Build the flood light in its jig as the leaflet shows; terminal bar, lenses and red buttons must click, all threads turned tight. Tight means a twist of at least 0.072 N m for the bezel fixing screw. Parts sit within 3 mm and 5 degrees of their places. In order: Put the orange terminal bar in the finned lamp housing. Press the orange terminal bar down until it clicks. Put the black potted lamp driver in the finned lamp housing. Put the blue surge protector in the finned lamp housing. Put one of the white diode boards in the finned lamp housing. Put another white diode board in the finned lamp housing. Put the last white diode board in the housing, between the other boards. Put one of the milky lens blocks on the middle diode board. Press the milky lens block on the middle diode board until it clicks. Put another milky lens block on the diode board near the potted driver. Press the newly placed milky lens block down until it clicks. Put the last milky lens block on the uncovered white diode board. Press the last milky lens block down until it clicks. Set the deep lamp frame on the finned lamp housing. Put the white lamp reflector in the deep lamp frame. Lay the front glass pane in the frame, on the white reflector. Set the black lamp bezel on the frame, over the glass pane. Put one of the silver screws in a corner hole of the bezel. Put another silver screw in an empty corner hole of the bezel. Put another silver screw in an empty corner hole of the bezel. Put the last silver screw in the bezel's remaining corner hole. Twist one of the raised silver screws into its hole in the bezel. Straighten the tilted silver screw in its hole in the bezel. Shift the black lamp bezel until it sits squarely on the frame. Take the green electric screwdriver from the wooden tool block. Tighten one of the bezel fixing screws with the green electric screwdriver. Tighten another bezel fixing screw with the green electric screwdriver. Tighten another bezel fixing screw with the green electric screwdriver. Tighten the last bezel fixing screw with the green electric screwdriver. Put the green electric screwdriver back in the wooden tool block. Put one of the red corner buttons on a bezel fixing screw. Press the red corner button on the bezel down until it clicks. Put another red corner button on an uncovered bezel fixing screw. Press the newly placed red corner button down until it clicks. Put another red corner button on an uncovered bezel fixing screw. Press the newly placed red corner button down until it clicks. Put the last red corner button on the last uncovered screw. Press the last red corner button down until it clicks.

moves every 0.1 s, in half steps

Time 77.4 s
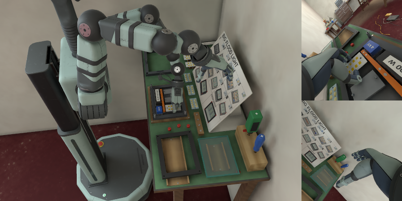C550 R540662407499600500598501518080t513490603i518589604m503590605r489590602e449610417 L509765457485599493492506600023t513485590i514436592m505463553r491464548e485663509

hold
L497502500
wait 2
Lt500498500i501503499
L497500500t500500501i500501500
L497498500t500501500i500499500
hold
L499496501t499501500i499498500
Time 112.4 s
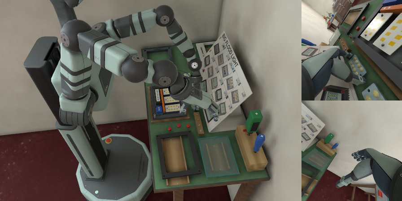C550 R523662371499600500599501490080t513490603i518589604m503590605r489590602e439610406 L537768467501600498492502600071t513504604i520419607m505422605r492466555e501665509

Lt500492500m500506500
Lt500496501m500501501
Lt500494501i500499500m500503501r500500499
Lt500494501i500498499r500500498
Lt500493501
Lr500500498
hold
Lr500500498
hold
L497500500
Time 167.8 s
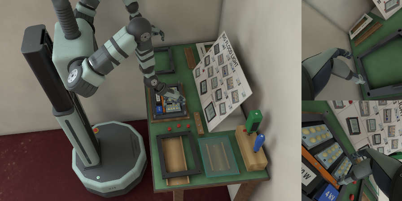C550 R509759457501599483599500511076t513495605i520584606m505584605r492534556e478644456 L490743567501600500407501464076t513505605i520417605m505417606r492466555e443629565

R540498500
R537500499
R533500501
R530498500
hold
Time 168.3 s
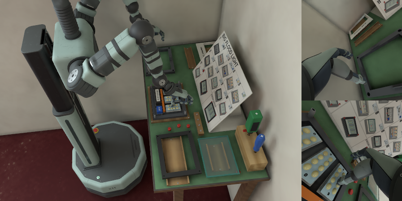C550 R517759458501599483599501511076t513495605i520584606m505584605r492534556e480644452 L490743567501600500407501464076t513505605i520417605m505417606r492466555e443629565

R504498499
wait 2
R499502499
R499506499
R499510499
R499512499
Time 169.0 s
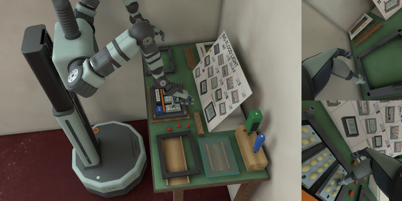C550 R518760458501599483599500511077t512494604i520584606m505584605r492534556e481645452 L490743567501600500407501464076t513505605i520417605m505417606r492466555e443629565

R496514498t500501500
R495518497
R495522497t502503501
R495524494t503504501
R493524493t504506502
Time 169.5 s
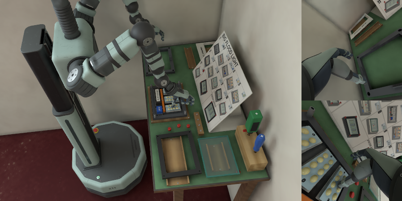C550 R519761459500599483599502511080t509490603i520584606m505584605r492534556e481646452 L490743568502600500407501464076t513505605i520417605m505417606r492466555e443629565

Rt506508502
Rt506509502
Rt507510502
R491522492t507511502
R491524492t508512503
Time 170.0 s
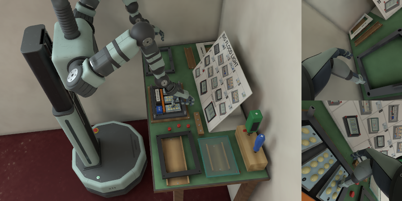C550 R519761459499599483599503511079t510492603i520584606m505584605r492534556e481646451 L489743567502600500407501464076t513505605i520417605m505417606r492466555e444629565

R493528493
R493528493t509512503
hold
Rt510515503
Rt511515503
R491524492t511516503
R491512492t512516503
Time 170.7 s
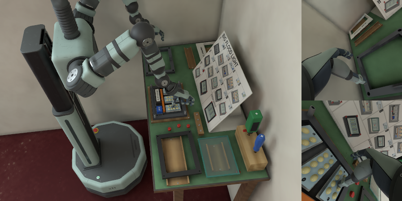C550 R519762459498599483599504511080t510491603i520584606m505584605r492534556e482646451 L489743567502600500407501464076t513505605i520417605m505417606r492466555e444629565

R492498494t512517503
R496490496
R499486499t509513501
R497488500t504508500
R497488500t496495499
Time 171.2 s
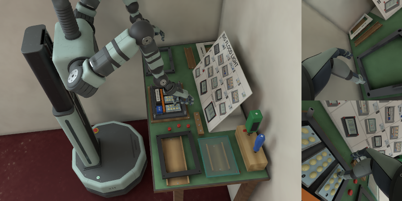C550 R518759458500599483599502511064t521507606i520584606m505584605r492534556e480644451 L490743567501600500407501464076t513505605i520417605m505417606r492466555e443629565

R499490499t492488499
R499494499t492488499
hold
R499498499t498497499
hold
hold
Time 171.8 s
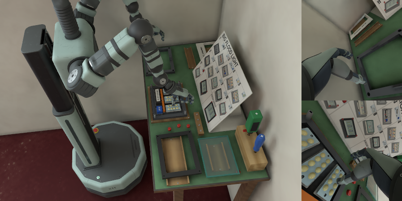C550 R518758458501599483599501511076t513495605i520584606m505584605r492534556e479643451 L490743567501600500407501464076t513505605i520417605m505417606r492466555e443629565

hold
hold
R497502497
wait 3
Lm500501499
Lt499501500i498498500m499514498
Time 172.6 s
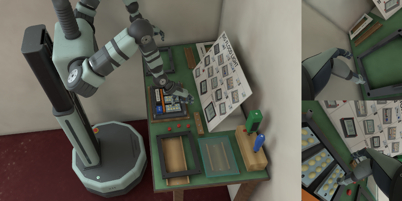C550 R518758458501599483599501511076t513495604i520584606m505584605r492534556e480643451 L490743567501600500407501464075t513505605i520417605m505418605r492466555e443629565

Lt499503499i495496499m498532487
Lt500505499i494495499m499542468
Li495497499m501530463
Lt500503499m501514474
Li499500500
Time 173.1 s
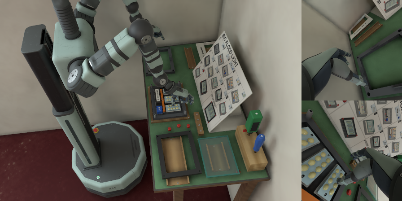C550 R518758458501599483599501511076t513495604i520584606m505584605r492534556e480643451 L490743567501600500407501464061t513510603i513411604m505462567r492466555e443629565

Lm500501494
Lm500501496
hold
Rt500499500i500501500m500501500r500499504
Rt500497499i499503499m499503500r499501521
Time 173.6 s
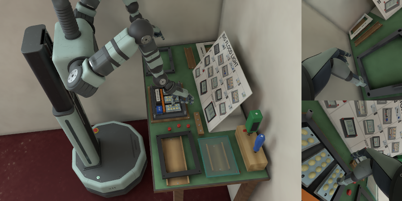C550 R518758458501599483599501511077t513495604i520585606m505584605r492533558e480643451 L490743567501600500407501464061t513510603i513411604m505464563r492466555e443629565

Rt500495499i498504499m498505500r498523542
Ri498504499m498505500r498547542
Rr499554524
Rt500499500r500533505
Rr500517498
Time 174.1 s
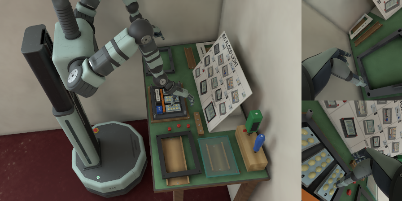C550 R518758458501599483599501511080t513490603i517588605m503589605r490584603e480643451 L490743567501600500407501464061t513510603i513411604m505464563r492466555e443629565

hold
R495496510500494500500t500507501i500497501m500497500r500498499 Lt500492501i500503501
R487488528503482500500t500511501i500493501m500493500r500492500 Lt500488501i500506501
R479484551504466502500t500511501i500490501m500490500r500489500 L499500501500494500500t500487501i500509501
R470482572506452500500t500510500i500491500m500489500r500489500 L497504505500480500500t500488500i500510500
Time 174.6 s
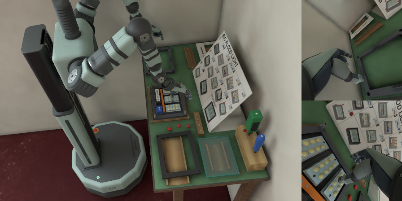C550 R515756465503599485596501527067t513500605i517578607m503581605r490579602e478641451 L490743568501600500408501461044t513498604i513419605m505464563r492466555e444629565

R464482586507442502500t500510500m500489500r500489500 L499510508500466500500t500489500i500510500
R462484593505436503500t500511500i500495499m500489500r500489500 L501516510500454500500t500488500i500511500
R463488597507434505500t500512500i500493499m500489500r500489500 L499522511500444500500t500488500i500511500
R462492598507434505500t500511500i500491500m500489500r500490500 L499524514500438500500t500496500i500511500
R460498600505434506500t500503500i500490500m500495500r500495500 L499524514500436500500t500499500i500505500
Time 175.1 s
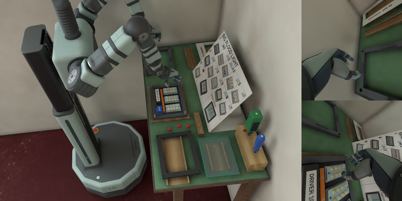C550 R506753490505600494566501575037t513516605i517568606m503564605r490563602e477639450 L490749571501600499434500424022t513484604i513436605m505464563r492466555e455634552

R460504600504434504500t500503500i500495500m500495500r500496500 L500524516501434499500t500499500i500505500
R460510600504434504500t500502500i500495500m500496500 L499524514501434499500t500497500i500504500
R460514597504434507500t500504499i500497499m500498499 L499524514500434500500t500499500i500501500
R462516593502436506500t502520494i500487497m500494498e515550529 L499524514500438500500t501487497i501513497m500500499r500500499
R465518584502442506500t500501500i500498500m500499500e519554521 L499522511500446500500t500499500i500501500m501500500r500501500
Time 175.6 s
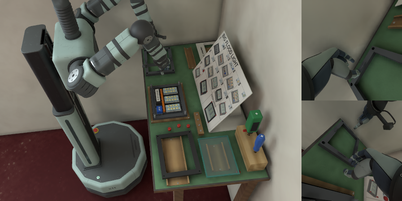C550 R496757516502600499513501599017t514527602i517556604m503559604r490560602e480647457 L490755575501600500486500401011t513478603i514444604m505464562r492466555e463643544

R472516568501454504500t501509498i500495499m500497500e517552517 L499518508500456500500t500493499i500507499r500500499
R479514548501468504500t499491502i500504501m500502501e513544515 L498514507500466500500t499504501i499495501r500500501
R487512528501480501500e512536505 L497512503500478500500
R494512511e513528497 L497512500
R499510501e510520494 L497510497m499500500
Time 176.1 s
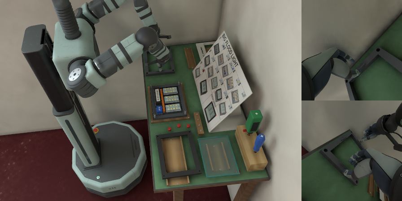C550 R492761526499600500491500600026t513520604i517559605m503560605r490560602e483657459 L490759577501600500508500400016t512480604i513441605m506464562r492466556e466649545

hold
L499500499
hold
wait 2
R497510497499500501500 L500508497501500499500
R496520496 L500518497
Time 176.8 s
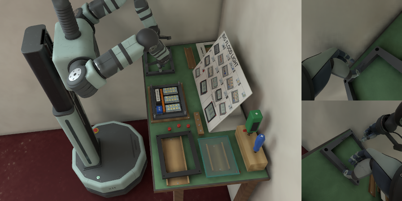C550 R492762525498600499492501600027t513519604i517559605m503560605r490560602e484658459 L490761576502600500507500400016t512481604i513441605m505464562r492466556e467650545

R496524496 L500522497
R500520497 L499520499
R499516499 L499516499
R497512497 L499512499
R497510497 L499508499
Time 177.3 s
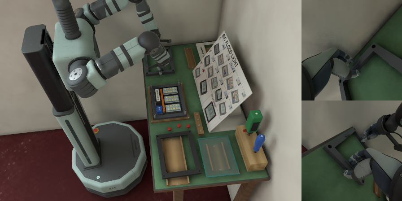C550 R492767525498600499492501600027t513519604i517559605m503560605r490560602e484663460 L491766576502600500507500400016t512481604i513441605m505464562r492466556e469655544

R499506499
L499502499
hold
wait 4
L497496497
hold
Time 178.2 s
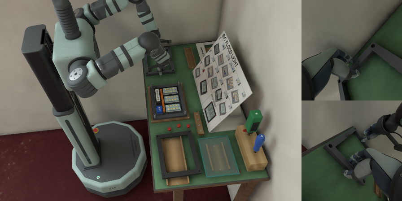C550 R492768525498600499492501600027t513519604i517559605m503560605r490560602e485663460 L491766576502600500507500400016t512481604i513441605m505464562r492466556e469656544

hold
hold
R499498499t500503500i500498500m500497500r500496500 Lt500497500i500502500
Rt500504500i500496500m500495500r500495500 Lt500495500i500504500
Rr500495500
Rt500503500i500496500m500495500r500495500 Lt500496500i500504500
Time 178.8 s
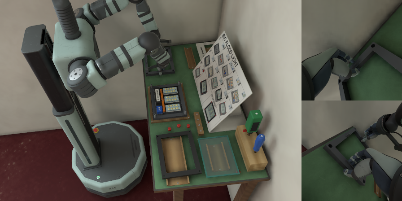C550 R492768525498600499492501600020t513523604i517555605m503555605r490555602e485663460 L491766576502600500507500400010t512476604i513444605m505464562r492466556e469655544

Rt500503500i500496500m500495500r500495500 Lt500496500i500504500
Rm500495500r500495500 Li500504500
Rt500503500i500496500m500501500r500500499 Lt500501500i500504500
R499498496t500501500i501500500m500499500r500498499 Lt500499500i500501500
Rt500506498i500498499m500498499 Lt501493498i501504498m500500499r500500499
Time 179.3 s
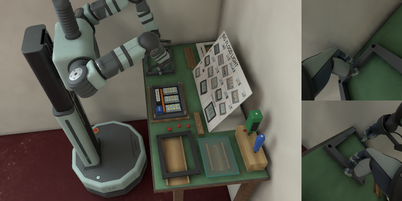C550 R492768525498600499492501600016t513524604i518553605m503553606r490553602e485663460 L491766576502600500507500400008t512476605i513447605m505464562r492466556e469655544

Rt501510497i500496498m500496498r500499500 Lt501488497i501508497m500500497r500500497
Rt501510497i500495498r500498499 Lt501487496i501509497
Ri500495499m500496499 Lm500500497
Lm500500497r500500498
Lt501489497r500500498
Ri500494498 Lm500500497r500500498
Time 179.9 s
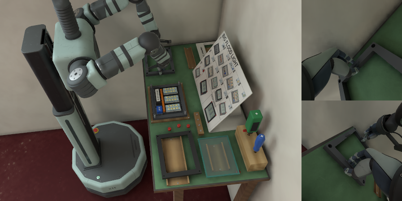C550 R492768525498600499492501600014t513526604i518552605m503553606r489553602e485663460 L491766576502600500507500400006t513474604i513448605m505463558r492466552e469655544

R499496499 L499494499
R499490499 L499490499m500500497r500500498
R499478496 L499478496
R498462489 L499462490
R498444480 L498442480m500499498r500499498
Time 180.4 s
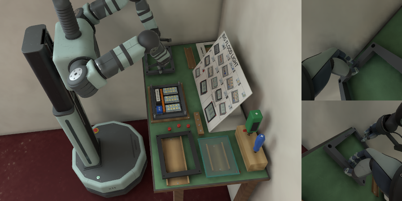C550 R492764525498600499492501600014t513526604i518552605m503552606r489552602e484660459 L491762575502600500507500400006t513474604i513448605m505463554r492466550e468652544

R502422472 L499422472
R502416469 L499418469
R500426470 L499426472
R498452480 L497452479r500499499
R499476490 L499476490
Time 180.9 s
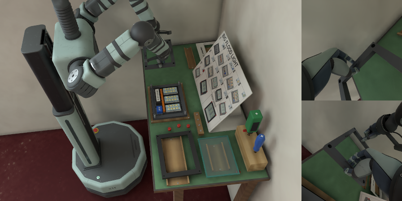C550 R493747518499600499492501600014t513526604i518552605m503552606r489552602e480645452 L491745569502600501507500400006t513474604i513448605m505462553r492465548e461638540

hold
hold
hold
hold
hold
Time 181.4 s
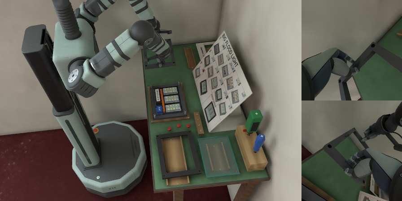C550 R493746518498600499492501600014t513525604i518552605m503552606r489552602e480644451 L491745569502600500507500400006t513474604i513448605m505462553r492464547e460637539

hold
Rt500510497m501495498r500499500
hold
R497498497 L497498497
hold
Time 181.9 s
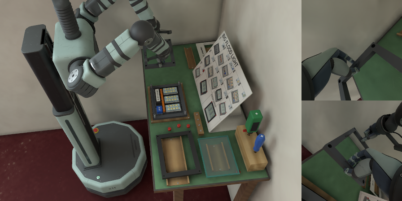C550 R493746518498600499492501600014t513526604i518552605m504552605r489553602e480644451 L491745568502600500507500400006t513473604i513448605m505462553r492464547e460637539

B500499499
B503493490
R499498499 B508481474
B513468456
L505496488 B516457442
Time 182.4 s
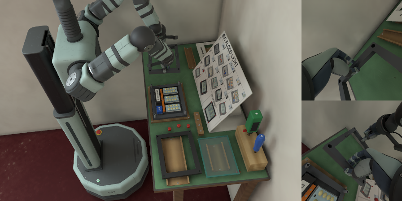C550 R498746507499600498498502600014t513526604i518552605m504552605r489553602e482644439 L500745557502600499501499400006t513473604i513448605m505462553r492464547e468638528

B518452435
B518452435
L493496504500500500500 B516458443
B512468456
B507482474
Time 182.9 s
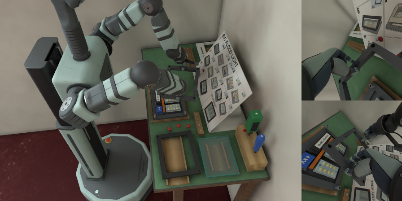C550 R514746460498600500519500598014t513526604i518552605m504552605r489553602e483644400 L526745509501600501479501402006t513473604i513448605m505462553r492464547e488637490

hold
hold
hold
hold
hold
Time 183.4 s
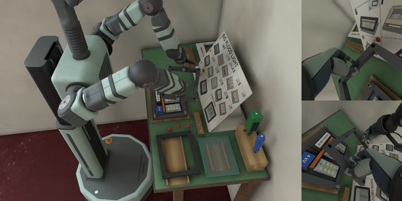C550 R514746459498600499521501598014t513526604i518552605m504552605r489553602e483644398 L527745508501600500478500402006t513473604i513448605m505462553r492464547e489638488

Rt501510497i499495498r501498500
hold
R496498501499500499500
hold
hold
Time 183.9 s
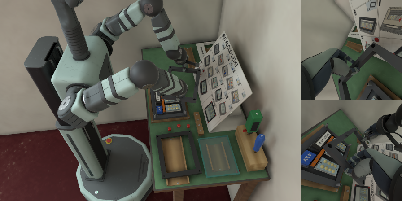C550 R514746458499600499521501598014t513526604i517552604m504552605r490552603e483644398 L527745507501600500478500403006t513473604i513448605m505462553r492464547e489638488

R488498489500494500500 L479498492500494500500
R479500479500488500500 L458500483500488500500
R469504468501480499500 L435504472500480500500
R463510461501476499500 L417510467500474500500
R461516459500472500500 L410516465500472500500
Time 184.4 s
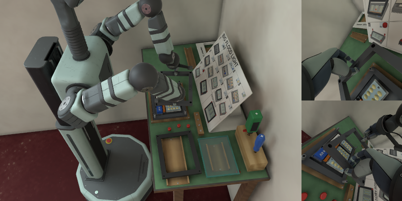C550 R508748451499600500506500600014t513525604i517552604m504552605r490552603e483644394 L513747501502600500493500400006t513473604i513447605m505462553r492464547e488637485

R462518464500472500500 L414518467501472501500
R470516473500478500500 L431518473501478501500
R478514482500486500500 L452514482500484500500
R488514492 L474512491
R495512497 L490512498
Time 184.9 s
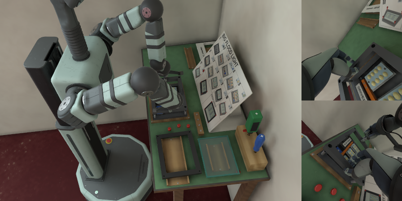C550 R502752446499600500491500600014t513526604i517552604m504552605r490552603e484645392 L500751496501600500508500400006t513473604i513448605m505462553r492464547e489640482

R497508500 L497508500
hold
Rt502510497i500495499r500497499
hold
hold
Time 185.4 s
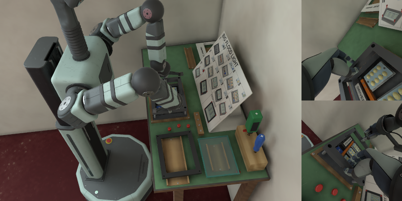C550 R502753446499600500491500600014t514525604i518552605m504552605r490552603e484646392 L500752496501600500508500400006t513473604i513448605m505462553r492464547e490641481

hold
hold
R500498500
L499498501
R500498500
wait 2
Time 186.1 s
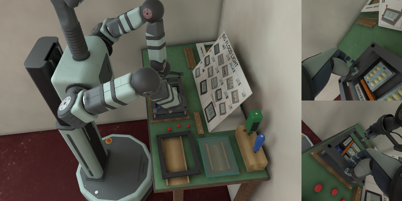C550 R502753446499600500491500600014t514525604i518552605m504552605r490552603e484646392 L501752496501600500508500400006t513473604i513448605m505462553r492464547e490641481

hold
R499502501 L499502501
R499506501499500501500 L499508501
R500506500 L499508501
R499504499500500500500 L500504500
hold
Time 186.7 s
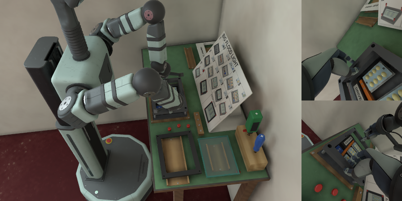C550 R503755446498600499491501600014t514525604i518552605m504552605r490552603e485648393 L501754496501600500508500400006t513473604i513448605m505462553r492464547e491642481

hold
hold
L497498500
hold
Rt500510497
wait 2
R499502501 L496502501500498500500
R500506500500498500500 L496504501
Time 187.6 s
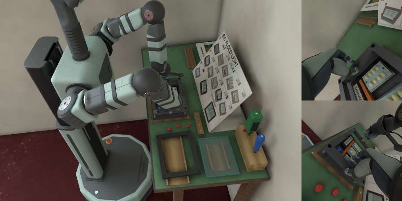C550 R503755446499600499491501600014t513525604i518552605m504552605r490552603e485648393 L501754496501600500508500400006t513473604i513448605m505462553r492464547e491643481

R499508499 L497506500t500489496
R497508500 L499506499
R497508500 L497508500
R497508500 L497508500
R499510499 L497510500
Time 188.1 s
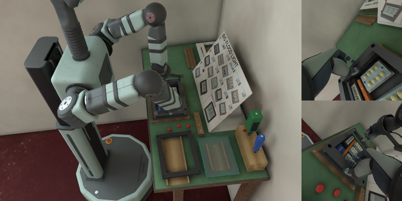C550 R503757446498600499490501600014t513525604i518552605m504552605r490552603e486650393 L501756496501600500508500400006t512473604i513448605m505462553r492464547e492645480

R499512499 L497512500
R497512500 L497512500
R497510500 L499510501
R497508500 L499508501
R499508499 L497506500
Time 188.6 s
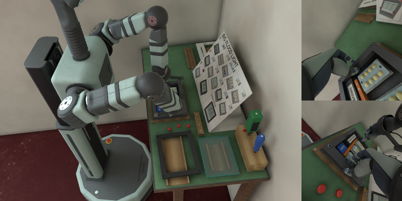C550 R503761446498600499490500600014t513525604i518552605m504552605r490552603e487653394 L501760496501600500508500400006t512473604i513448605m505462553r492464547e494648480

R499506499 L497504500
R497504500 L497504500
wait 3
R499500499t501508498i500497499m500497498r500498499 Lt500492498i501507498
Rt500503500i500499500m500499500r500499500 L499498501t500497499i500502499
R499498499t500499500i500501500m500501500r500501500 Lt500501500i500499500
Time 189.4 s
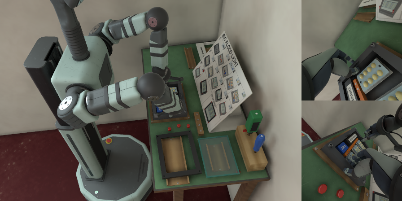C550 R503762446498600499490500599014t513525604i518552605m504552605r490552602e487654394 L500761496501600500508500400006t512473604i513447605m505462553r492464547e494649479

L499496501
R499496499t500499500i500501500m500501500r500501500 L497494500i500499500
R497492500t500499500i500501500m500501500r500501500 L497492500t500501500i500499500
R499486501t500497500i500503500m500503500r500503500 L497488500t500503500i500497500
R499482501i500503500m500503500r500504500 L499482499
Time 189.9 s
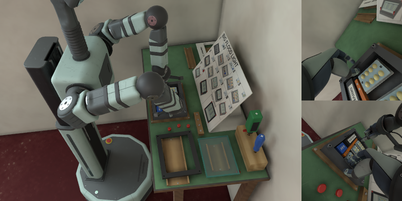C550 R503761446498600499490501600019t513523604i518555605m504555606r490554603e487653394 L500760496501600500508500400010t512476604i513445605m505462553r492464547e494648480

R497476500i500503500m500504500r500505500 L499476499m500500501r500500501
R496472498i500502500 L499474499t501502500i500499500m500501505r500501504
R495466488501506499500t500499500 L499482501i500499500m500502506
R495464473501512499500i500501500 Li500499500m500501506r500501505
R492468451500522500500 Lm500500504r500501504
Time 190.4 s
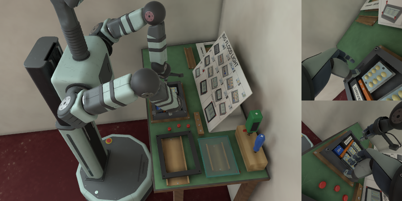C550 R502753443499600500496500600025t513521604i518558605m504558606r490559603e484646390 L500755496501600500508500400013t513479604i513442605m505464559r492466552e492643481

R488474433500530500500 Li500499500m500499503r500501504
R486480421500534500500 Lm500500502
R485484420500534500500 Lm500500502
R485486420500534500500
R485486420500536500500 Lm500499501
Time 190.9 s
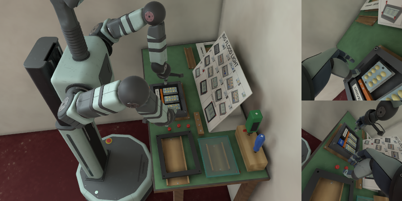C550 R499748425499600500523500597025t513521604i518558605m504558606r490559603e476638376 L500755496501600500508500400014t513479604i513441605m505464562r492466555e492644481

R486486418499536501500
R486486418499534501500
R485488420500534500500
R485488420499534499500
R485488420499534499500
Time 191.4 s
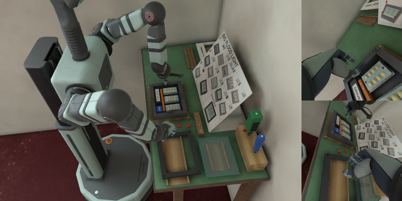C550 R496745401499600500555500584025t513521604i518558605m504558606r490559603e465634360 L500755496501600500508500400015t513479604i513441605m505463562r492466555e492644481

R486490424499532501500
R487494437499528501500
R492498451500520500500
R496498474500510500500 L499500501
hold
